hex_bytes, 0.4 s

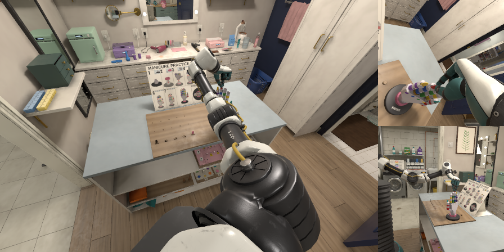R 195 424 721, 28 96 -5, 70 -17 69, 0, tips 16 40 124, 17 52 126, 7 45 63, -10 43 56, -22 42 51. Base. Head -48 46. Camera 677, 1 73 68, 100 -1 0

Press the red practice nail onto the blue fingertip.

800800800800800800F327EC74E81F7E58DA8118007F38278017F181B7FC7F380E800800800800800
